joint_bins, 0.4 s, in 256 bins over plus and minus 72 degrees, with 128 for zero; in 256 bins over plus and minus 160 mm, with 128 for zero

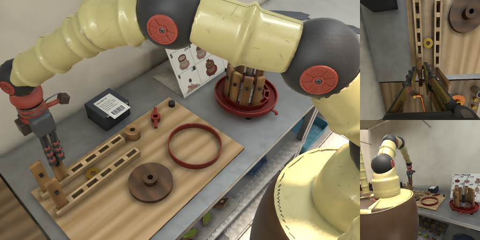R joints -36 48 22 56 0 54 -63, 644 443 152, 0 0 -100, -99 -14 0, 19. Torso joints 343. Base. Camera -13 509 884, 54 -43 -72, -61 -79 1

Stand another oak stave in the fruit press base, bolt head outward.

128 128 128 128 128 128 128 16 128 128 128 128
